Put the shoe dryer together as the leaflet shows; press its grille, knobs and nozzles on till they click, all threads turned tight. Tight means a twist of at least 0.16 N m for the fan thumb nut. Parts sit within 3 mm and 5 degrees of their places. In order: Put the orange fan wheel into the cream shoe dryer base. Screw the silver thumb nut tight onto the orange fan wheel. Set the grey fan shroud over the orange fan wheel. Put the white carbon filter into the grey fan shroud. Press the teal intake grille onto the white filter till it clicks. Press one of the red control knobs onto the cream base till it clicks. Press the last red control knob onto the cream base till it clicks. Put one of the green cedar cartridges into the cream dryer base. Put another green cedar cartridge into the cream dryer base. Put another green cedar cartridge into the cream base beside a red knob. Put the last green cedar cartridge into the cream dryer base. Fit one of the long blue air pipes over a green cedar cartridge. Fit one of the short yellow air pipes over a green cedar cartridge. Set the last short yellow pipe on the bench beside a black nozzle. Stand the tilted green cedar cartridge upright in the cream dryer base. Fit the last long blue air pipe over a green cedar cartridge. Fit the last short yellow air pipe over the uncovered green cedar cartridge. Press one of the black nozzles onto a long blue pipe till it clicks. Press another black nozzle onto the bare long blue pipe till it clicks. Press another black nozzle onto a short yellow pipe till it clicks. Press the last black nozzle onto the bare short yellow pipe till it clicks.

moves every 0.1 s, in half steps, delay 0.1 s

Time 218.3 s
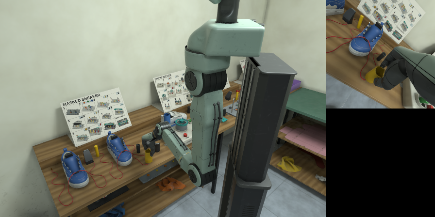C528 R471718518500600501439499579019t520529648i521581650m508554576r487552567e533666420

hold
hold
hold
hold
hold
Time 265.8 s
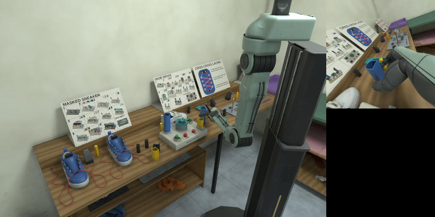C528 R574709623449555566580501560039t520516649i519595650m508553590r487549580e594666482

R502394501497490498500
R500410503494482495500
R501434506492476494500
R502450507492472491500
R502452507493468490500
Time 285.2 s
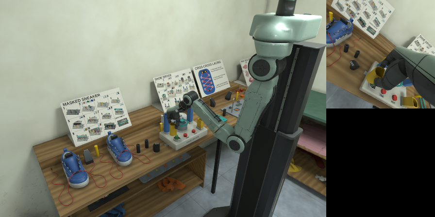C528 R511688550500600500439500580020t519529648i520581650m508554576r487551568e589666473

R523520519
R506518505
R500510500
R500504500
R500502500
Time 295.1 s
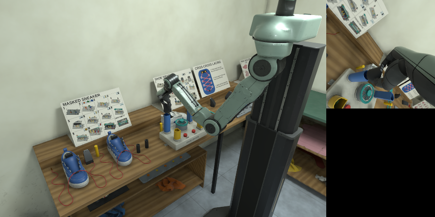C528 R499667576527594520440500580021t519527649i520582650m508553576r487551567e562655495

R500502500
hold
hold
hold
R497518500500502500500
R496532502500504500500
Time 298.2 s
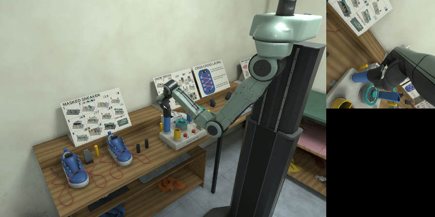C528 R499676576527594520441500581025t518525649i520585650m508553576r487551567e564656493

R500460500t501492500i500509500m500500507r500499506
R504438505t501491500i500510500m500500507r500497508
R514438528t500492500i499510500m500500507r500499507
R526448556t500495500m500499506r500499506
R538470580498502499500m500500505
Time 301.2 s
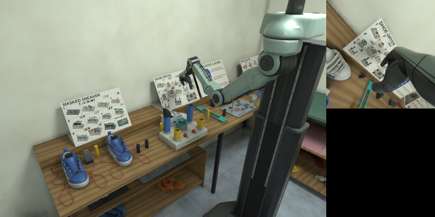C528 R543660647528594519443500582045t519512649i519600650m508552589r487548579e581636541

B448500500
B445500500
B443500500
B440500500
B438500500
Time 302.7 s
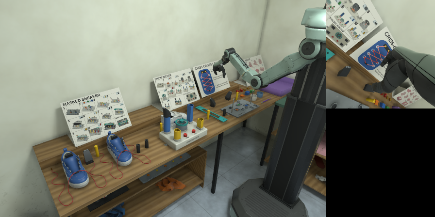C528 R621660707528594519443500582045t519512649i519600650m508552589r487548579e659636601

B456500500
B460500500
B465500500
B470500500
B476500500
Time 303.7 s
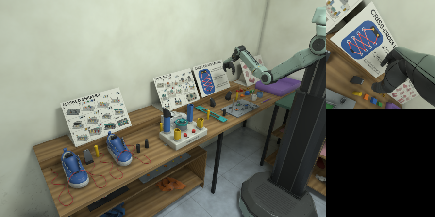C528 R645660726528594519443500582045t519512649i519600650m508552589r487548579e685636621

hold
hold
hold
hold
R500506500e500508500
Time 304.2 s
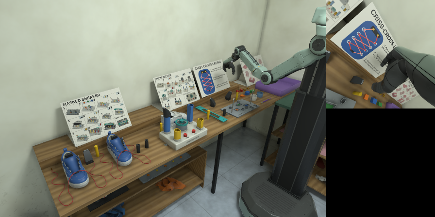C528 R645660726528594519443500582045t519512649i519600650m508552589r487548579e685636621

R498520499e500520500
R500532500e500532500
R500542500e501540498
R500552500e502544497
R500548500e501542498
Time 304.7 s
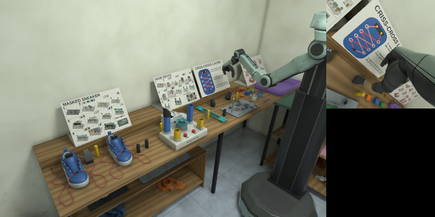C528 R644669726528594519443500582045t519512649i519600650m508552589r487548579e685642620

R501540498e500540500
R501536498e500540500
R500538500e500540500
R500538500e500540500
R500538500e500540500
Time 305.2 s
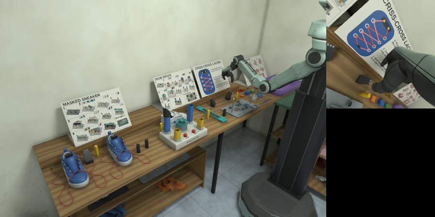C528 R644681726528594519443500582045t519512649i519600650m508552589r487548579e685654620

R500540500e500540500
R500540500e500540500
R501540498e500540500
R501538498e500540500
R500530500e499538502
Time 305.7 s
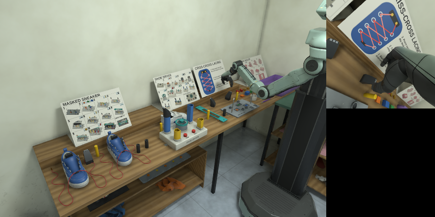C528 R645692725528594519443500582045t519512649i519600650m508552589r487548579e685665620

R500518500e498528503
hold
hold
hold
hold
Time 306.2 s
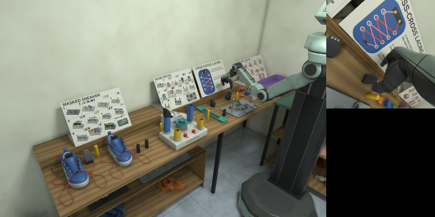C528 R644695726528594519443500582045t519512649i519600650m508552589r487548579e685671621

hold
R516504522
R534512542500498500500
R545526553
R544542552
R528548533502498501500
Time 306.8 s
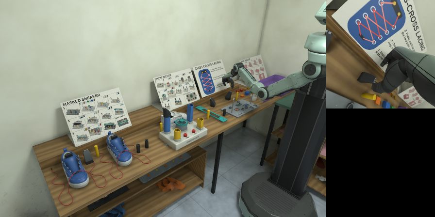C528 R651698733528594519443501582045t519512649i519600650m508552589r487548579e688668625

R512544514
R503534502
R500520500
R500510500
R500504500
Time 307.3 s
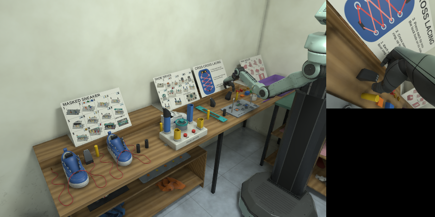C528 R654708738528594519442500581045t519512649i519600650m508552589r487548579e690668626

hold
hold
hold
R500522500t500504500i500498500
R501544498t500506500i500497500
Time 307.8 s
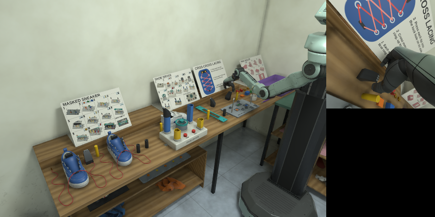C528 R654709738527594520442500581045t519512649i519600650m508552589r487548579e690668626

R500550497
R498542499501500498500t500504500i500496500
R500536500t500504500i500496500
R501532498t500504500i500495500
R501522498i500494500
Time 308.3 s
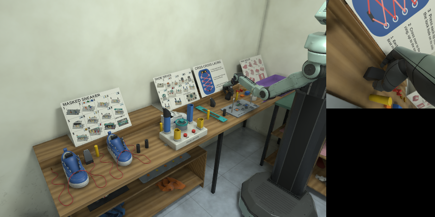C528 R654721738528594520442500582035t519520649i519595650m508552589r487548579e690669625

R500512500t500503500i500494500
Rt500503500i500493499
Rt500504500i500493500
Rt500504500i500494500
Rt500504500i500495500
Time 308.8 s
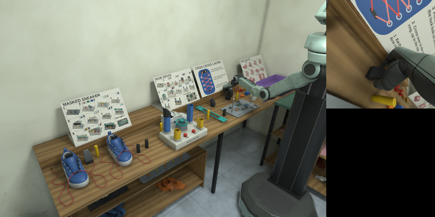C528 R654724738528594520442500581026t519524649i519586650m508552589r487548579e691670624

Rt501500500i500497500
Rt501513497i502485496m500500498r500500499
Rt503527493i505472491m500500496r500500496
Rt504538488i507463486
Rm500500496r500500496
Rt504538488i503464486m500500496r500500497
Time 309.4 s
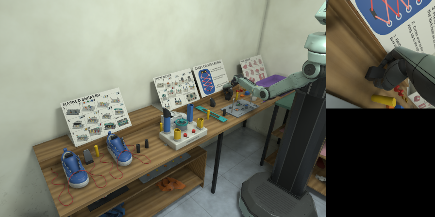C528 R654723738528594520442500581021t518527648i529581650m508552586r487548576e691670624

R498498496t508537488i495464485m500500496r500500497
R489464487t512537488m500500496r500501497
R479424475i507465487m500500496r500501497
R460422453
R444442434t503538487i501464485m500500497r500501497
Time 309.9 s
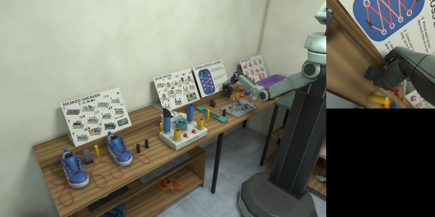C528 R651713734528594521442499581020t520527649i535580650m508552579r487549571e690671622

R436456425t510537487i484465484m500501497
R434460424t516534488i485464483r500501498
R435462423498498499500t518535488i495462484m500501499r500502499
R435460423i501464485
R434460421i504466487r500501499
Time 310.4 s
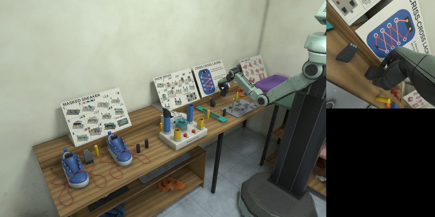C528 R633701713528594521441499581022t526526649i521581650m508554576r487551568e683677612

R432460423t501538487
R432462423
R432462423t498537487
R435462423
R435460423t497537487
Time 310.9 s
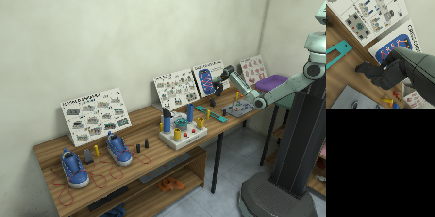C528 R615691692528594521441500581022t529527648i520581650m508554576r487552567e673677604

R432460423
R432460423497498500500
R435462423t497537488i506465487
R435462423
R434460424
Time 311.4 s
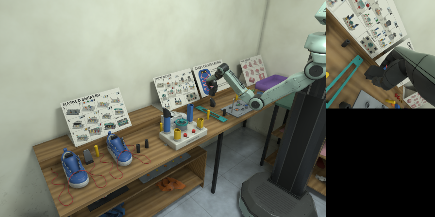C528 R597680670527594520440500580022t526527649i520582650m508554576r487552567e661674597

R434462424
R434462424
R435462423
R437462424500498500500
R435464423t500537487i507464486
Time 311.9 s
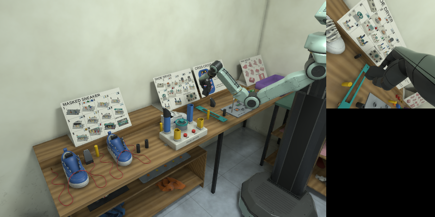C528 R580670651528594520440500580022t523527649i520582650m508554576r487552567e648667588

R434470421
R432476420
R432484420
R432490420
R432496417
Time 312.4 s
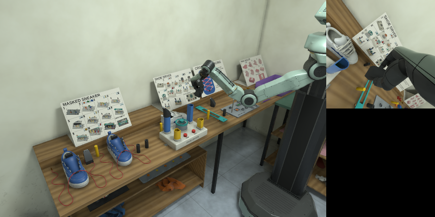C528 R560663627528594521440500580022t522527648i520582650m508554576r487552567e635656577

R434502421499498502500
R447510437
R463516456
R481520479
R495516494t501537488i506463486
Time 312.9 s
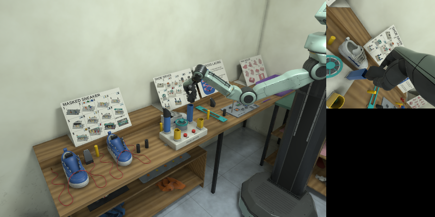C528 R545665610528594521439501580022t521527648i520582650m508554576r487552567e628647567

R500512500
hold
hold
Rt509536488
hold
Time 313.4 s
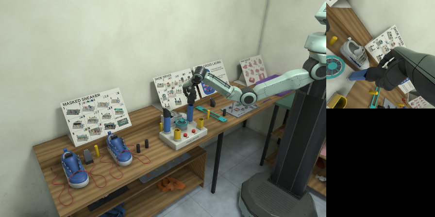C528 R545667610527594520439500579020t514529648i528582651m508554576r487552567e628648567

Rt512535488i498463484
hold
Rt512536488
R500500500503502500500
R500498500504508501500t513536488i496462484
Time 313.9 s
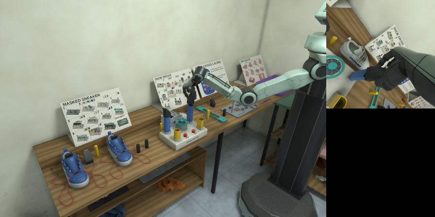C528 R545667610527594521439500580020t517528648i532581651m508554576r487552567e628648567

R500494500508516503500
R502490501511524505500t512537487i499463484
R502492501512528504500t504538487i506466487
R499494502510524503500
R499498502509516502500t497537487
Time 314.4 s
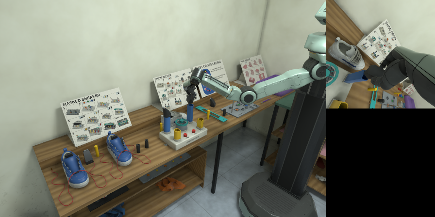C528 R545666610529593523456491589021t530527649i520581650m508554576r487552567e626645564

R499502502506510502500
R500508500
hold
R500504500t498537488i507465487
R500502500
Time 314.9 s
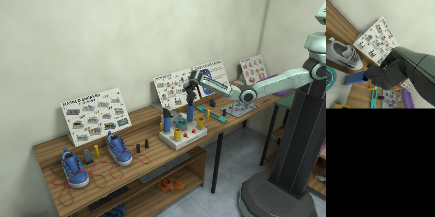C528 R545667611529593524462488592022t528527649i520582650m508554576r487552567e625642563

Rt497537488i502463486
Rt508537488i485464484
Rt516534488i486463483
R503500500500502500500t517535488i498462484
Ri502463485
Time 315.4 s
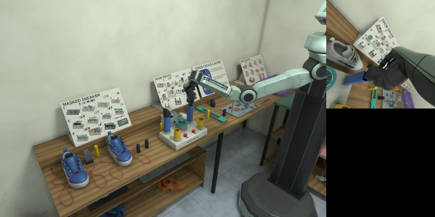C528 R545667611529592524462488592022t522527649i523582650m508554576r487552567e625643563

R500498500t504538487i504464486
R500496500500498500500t500535488i503466487
R500490500497490498500t500533490
R500484500492482494500t504530491i495467488
R500484500490476493500t502529491i502472490
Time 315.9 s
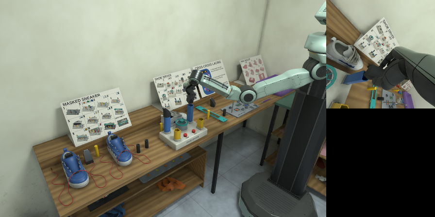C528 R545666610529592524458490590022t527527649i520582650m508554576r487552567e625643563

R500492500489474492500t500528492i504474492
R500504500490476493500t498527493
R500512500492482494500t497526493i504474492
R500512500495490496500t497526493
R500508500497494498500t498526493i504475492
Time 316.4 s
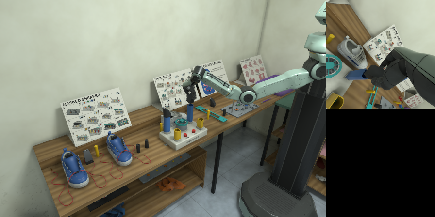C528 R545666611531592522440501580022t527527649i520582650m508554576r487552567e627645566

R502506501
Rt498525493
R501502498
hold
hold
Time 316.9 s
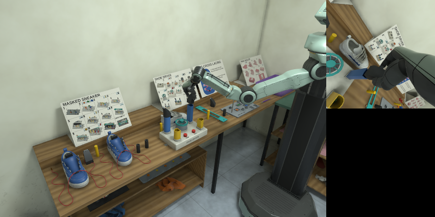C528 R545667611531592522438502579022t524527649i520582650m508554576r487552567e627646567

R500498500
hold
Rt499525493
hold
hold
R500512500500492497500
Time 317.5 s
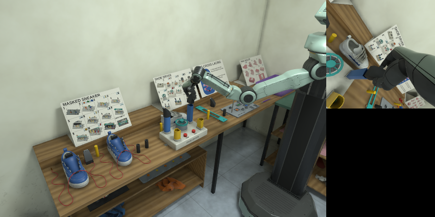C528 R545667611531592522438502579022t523527648i520582650m508554576r487552567e627646567

R499524502499486494500
R499522502t499525493
R499512502
R500512500500500500500
R500514500
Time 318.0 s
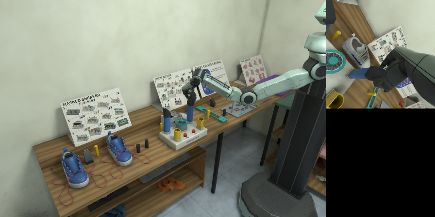C528 R545672611532592524434504575022t520527648i520582650m508554576r487552567e628648567

R500512500
R501510498
R501508498
hold
hold
R500494500
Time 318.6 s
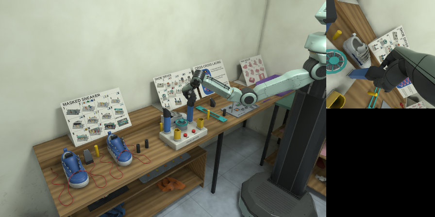C528 R545673611532592524434504575022t520527648i520582650m508554576r487552567e629649567

R500486500501500498500
R498484499507508500500
R498488496512514501500
R498494496508510499500
hold
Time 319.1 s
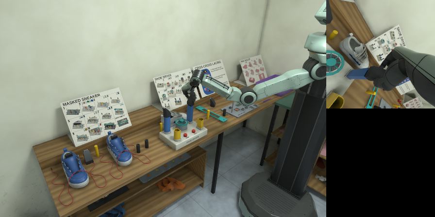C528 R544671611533591526438501578022t520526648i520582650m508554576r487552567e627647566

hold
hold
hold
hold
R501502498499498504500
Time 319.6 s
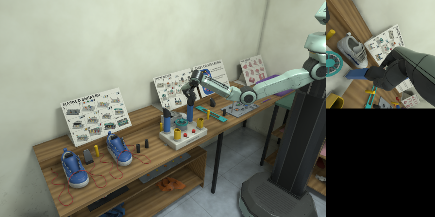C528 R544670611535590526439500579022t520526648i520582650m508554576r487552567e627646565

R501504498497498508500
R502506501496498505500
R502506501
R500510500
R498514499
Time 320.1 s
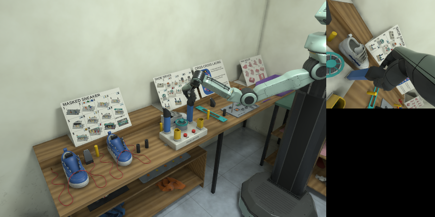C528 R544672611531592525438499578022t520526648i520582650m508554576r487552567e628649566

R500512500
R502508501
hold
R500506500
hold
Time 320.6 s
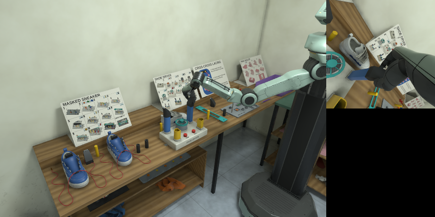C528 R544674611531592525438499578022t519526648i520582650m508554576r487552567e629649566

hold
R500508500t504530492i505471490
R500512500t504536489i506465487
R502518501t505537488i507464486
R502524501
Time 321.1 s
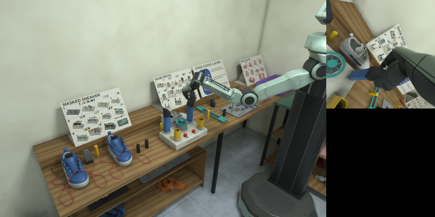C528 R544674610531592525438499578022t519527648i520582650m508554576r487552567e629649565

R500530500
R500536500
hold
hold
R502516501
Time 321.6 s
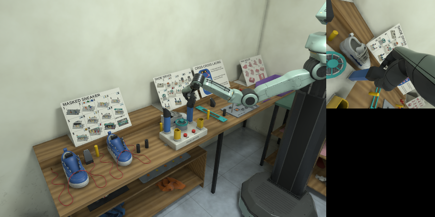C528 R544676610530592526438498579022t517527648i520582650m508554576r487552567e629650565

R502506501
R500502500498500499500
hold
hold
R502502501t503529492i504472491
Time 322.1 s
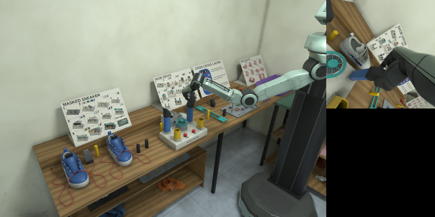C528 R544676610531592525438499579022t518527648i520582650m508554576r487552567e629650565

R500500500t501510498i501490498
Rt500499500i501500500
Ri500501500
hold
Rt500499500i500500499
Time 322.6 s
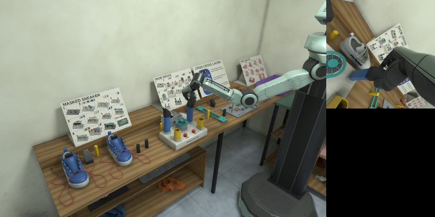C528 R544676611531592525438499579025t518524648i520584650m508554576r487552567e629650565

R500496500t500498500i500502500
R500486500t501494500i500507500m500499504r500499503
R500460500t501492500i500511500m500499508r500499506
R503436502500502500500t501491500i500511500m500498509r500499506
R514424518496508505500t501492500i500509500m500500507r500499507
R527424537494516508500t500496500m500500506r500499506
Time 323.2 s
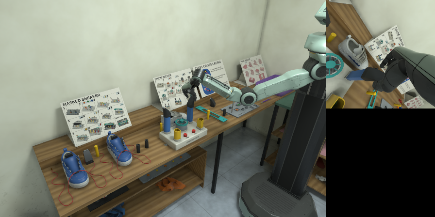C528 R544668611531592525439499579038t519516648i520595650m508552583r487551572e627647566

R544452562492522511500r500498505
R555484580491526513500r500499503
R562508588491526513500
R560520587492526514500
R558530583494526515500
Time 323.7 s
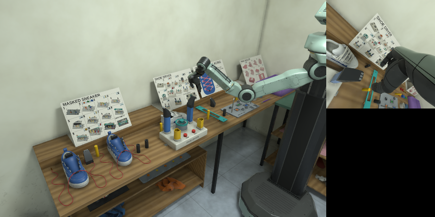C528 R555657625524596514454499589045t519512648i520600650m508552589r487549579e630648578

R558538580494526515500
R560542581495526516500
R558542580495526516500
R558544577497526515500
R558544577498526516500
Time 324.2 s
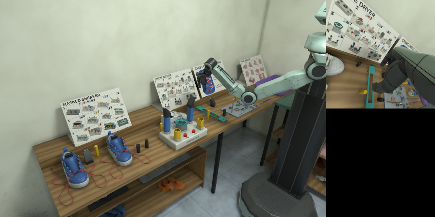C528 R572668650509600502480500598045t519512648i520600650m508552589r487549579e642659590

R558544577500526517500
R559544575500526517500
R559544575501526516500
R558542577503526517500
R559544575503526517500
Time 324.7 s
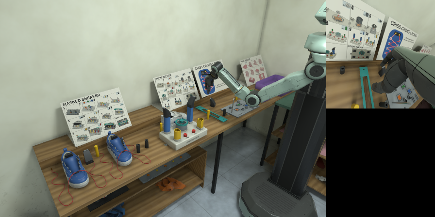C528 R588681672493600500505500600045t519512648i520600650m508552589r487549579e655668599

R559544575503526517500
R559544575505526516500
R557546574507526518500
R553554569507526518500
R548560560507526515500
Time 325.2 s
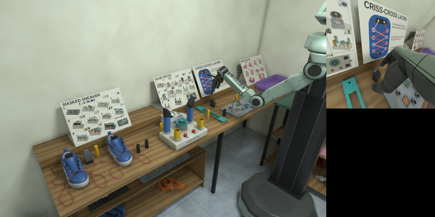C528 R603693693477597507530500595044t519512648i520600650m508552589r487549579e667674604

R532560541506522512500
R516554519506514509500
R505540504504508505500
R500522500
R498510499
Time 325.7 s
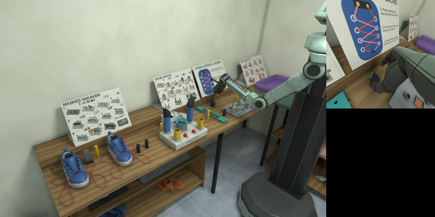C528 R610708703469594515546501589044t519512648i520600650m508552589r487549579e674678604

R501506498
hold
hold
hold
R500520500t500504500i499497500
